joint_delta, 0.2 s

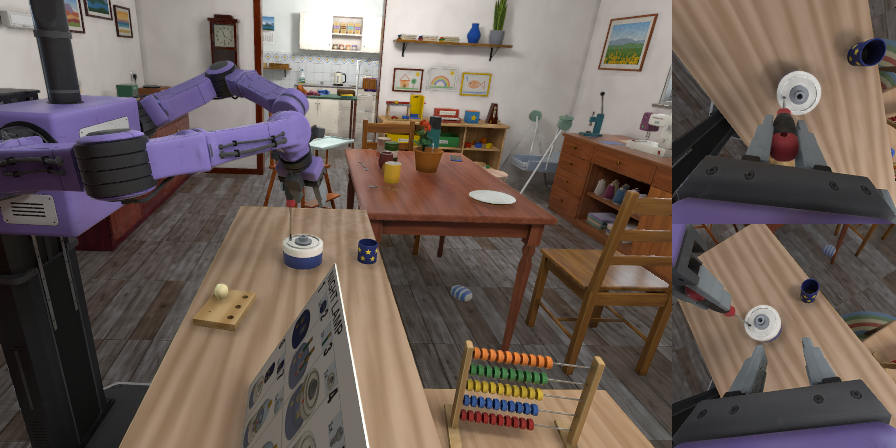R joints 99 28 86 86 88 68 -33, 577 22 1015, 19 53 -82, 94 -34 0, 50. L joints 122 38 62 97 84 96 79, 514 162 996, 1 0 -100, 84 -55 0, 31. Torso joints 716. Base. Camera 643 -925 1328, 0 93 -37, 100 2 5

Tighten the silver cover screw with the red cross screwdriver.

R499497500494502502496500 L496497491496507487186490 T499 B500500500
